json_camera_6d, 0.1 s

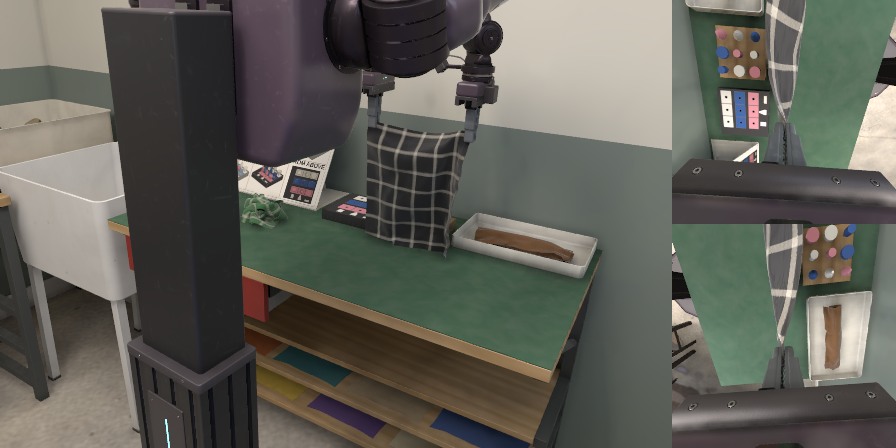R 296 -194 1205, -2 92 38, 54 -31 78, 2. L 92 -249 1327, -2 92 38, -55 31 -78, 2. Base. Camera 1404, 2 -92 -38
{"right": {"position": [0.296, -0.194, 1.205], "rotation": [-0.839, -0.224, 0.495, 0.543, -0.311, 0.780], "gripper": 0.002}, "left": {"position": [0.092, -0.249, 1.327], "rotation": [0.837, 0.227, -0.498, -0.547, 0.310, -0.778], "gripper": 0.002}, "base": [0.000, 0.000, 0.000]}

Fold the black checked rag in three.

{"right": {"position": [0.286, -0.168, 1.198], "rotation": [-0.835, -0.230, 0.501, 0.551, -0.332, 0.766], "gripper": 0.000}, "left": {"position": [0.082, -0.223, 1.320], "rotation": [0.837, 0.230, -0.497, -0.548, 0.333, -0.768], "gripper": 0.000}, "base": [0.000, 0.000, 0.000]}
